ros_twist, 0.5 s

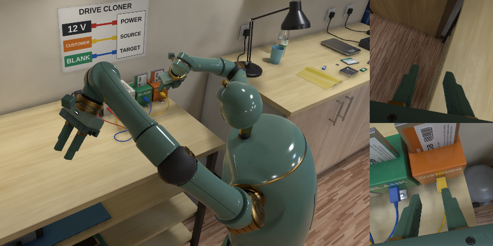R 539 -436 94, 40 -36 -84, -67 -74 0, 30. L 646 312 292, 31 49 -82, 84 -54 -1, 36. Base. Camera 278 1011 938, 8 -82 -57, -98 -18 12

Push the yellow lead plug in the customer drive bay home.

right_twist: {linear: {x: -0.016, y: -0.027, z: -0.010}, angular: {x: 0.00, y: 0.00, z: 0.00}}
right_gripper: {position: 0.030}
left_twist: {linear: {x: 0.000, y: 0.000, z: 0.000}, angular: {x: 0.00, y: 0.00, z: 0.00}}
left_gripper: {position: 0.036}
cmd_vel: {linear: {x: 0.000, y: 0.000}, angular: {z: 0.000}}
